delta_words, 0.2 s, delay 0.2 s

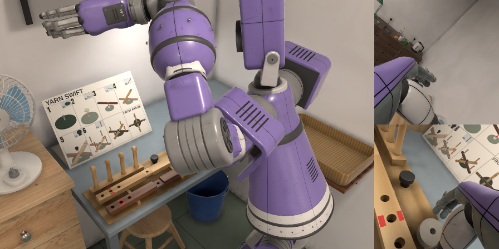R -40 978 1241, -2 99 -10, -99 0 17, 62, tips 15 8 124, 24 85 125, 6 86 125, -10 40 67. L -236 230 736, -76 20 62, 62 -6 78, 96, tips 15 12 123, 21 -106 124, 4 -106 125, -13 -107 122. Base. Camera 1014, 0 57 82, 100 0 0

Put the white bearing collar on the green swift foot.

R down 12 tipaway 0 close 15t500508500i500492500m500492500r500500499 L right 0
